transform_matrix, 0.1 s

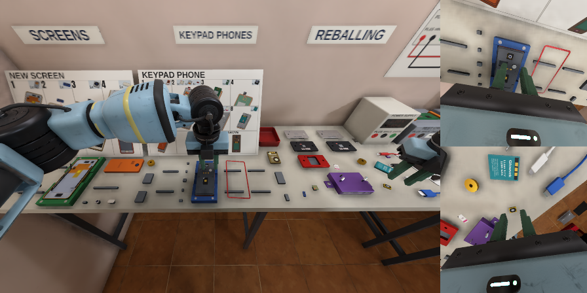R 459 -539 901, 1 0 -100, -55 -84 0, 28. L 507 33 902, 0 0 -100, 1 -100 0, 28. Base. Head 0 44. Camera 211 0 1271, 72 0 -70, 0 -100 0
right matrix: 0.838 -0.546 0.006 0.459 -0.546 -0.838 0.001 -0.539 0.005 -0.004 -1.000 0.901; gripper: 0.028
left matrix: 1.000 0.008 0.001 0.507 0.008 -1.000 0.003 0.033 0.001 -0.003 -1.000 0.902; gripper: 0.028
base: 0.000 0.000 0.000
head: -0.002 0.768

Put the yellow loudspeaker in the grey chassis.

right matrix: 0.838 -0.545 0.008 0.458 -0.545 -0.838 0.001 -0.539 0.006 -0.005 -1.000 0.897
left matrix: 0.998 0.061 0.001 0.508 0.061 -0.998 0.003 0.043 0.001 -0.003 -1.000 0.933; gripper: 0.061
head: -0.003 0.768
